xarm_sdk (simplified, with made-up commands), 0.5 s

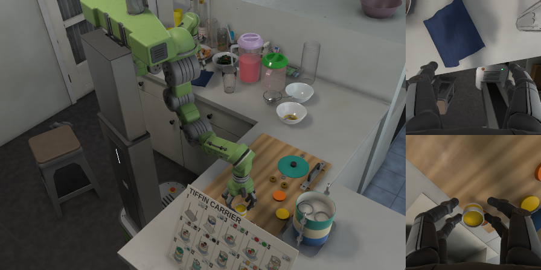R 37 -587 90, -1 0 -100, 89 -46 -1, 52, tips 19 -34 147, 18 34 146, -18 28 149, -18 -30 149. L 459 263 151, 0 0 -100, 0 -100 0, 126, tips 18 74 147, 18 -74 147, -18 -74 147, -18 74 147. Base. Camera -592 -1260 1253, 44 61 -66, 79 -61 -5
right.set_servo_cartesian([36.6, -586.6, 90.1, -179.7, 0.1, 62.6])
right.set_gripper_position(350)
right.move_thumb(18.5, -34.1, 146.5)
right.move_index(18.4, 33.7, 146.4)
right.move_middle(-18.4, 28.3, 148.9)
right.move_ring(-18.4, -30.3, 149.3)
left.set_servo_cartesian([459.0, 263.2, 151.3, -179.9, 0.0, 0.0])
left.set_gripper_position(850)
left.move_thumb(18.4, 74.0, 146.6)
left.move_index(18.4, -74.1, 146.5)
left.move_middle(-18.4, -74.1, 146.5)
left.move_ring(-18.4, 74.1, 146.5)
base.move(0.0, 0.0, 0.0)

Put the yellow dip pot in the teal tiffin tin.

right.set_servo_cartesian([105.0, -667.7, 175.6, -179.9, 0.1, 76.3])
right.set_gripper_position(354)
right.move_thumb(18.5, -34.4, 146.5)
right.move_index(18.4, 34.3, 147.1)
right.move_middle(-18.4, 24.3, 148.3)
right.move_ring(-18.4, -26.2, 148.8)
left.set_servo_cartesian([459.3, 262.8, 151.2, -179.9, 0.0, 0.0])
base.move(0.2, 0.1, 0.0)
